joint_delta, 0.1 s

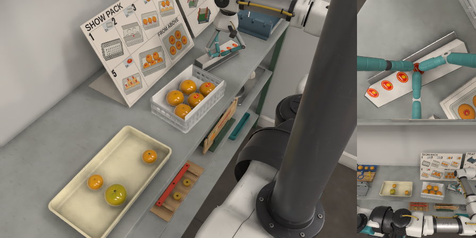R joints 83 89 -79 100 90 -86 -7, 470 -617 870, 6 2 -100, 95 31 6, 9, tips 0 -11 168, 9 5 168, -9 6 168. Torso joints 286. Base. Camera 15 230 1628, 39 -52 -76, -79 -61 1

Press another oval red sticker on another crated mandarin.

R491500495501497515501496t500503500i497498500m503498500 B500500500
